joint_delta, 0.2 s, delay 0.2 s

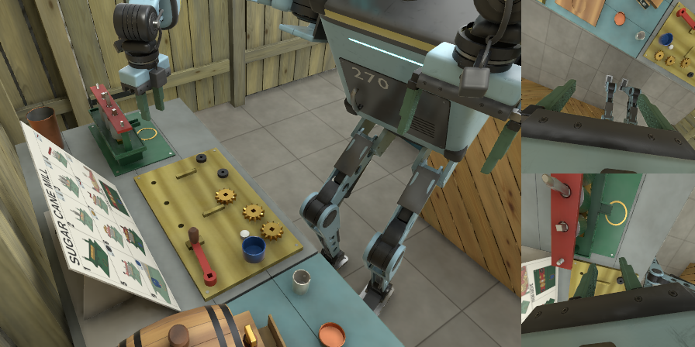R joints 142 74 -112 111 -87 84 -69, 463 -411 118, 0 0 -100, -97 -25 0, 39. L joints 150 50 -82 121 120 -104 77, 386 206 316, 0 0 -100, 0 -100 0, 110. Torso joints 306. Base. Camera 876 307 641, -55 -49 -67, -68 73 2

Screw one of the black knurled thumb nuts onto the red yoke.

R467448450608448415489500 L499500500501499501500500 B500500500
